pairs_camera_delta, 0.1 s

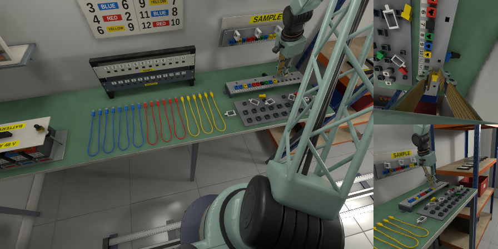R 558 -305 981, 28 47 84, -23 -81 53, 20. Base. Camera 1579, 0 -54 -84

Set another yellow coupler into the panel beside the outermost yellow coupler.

position x=+0 y=-5 z=-11 rotation rx=-1.5 ry=-5.0 rz=+3.3 grip=-8 | base forward=+0 left=+0 turn_left=+0.0
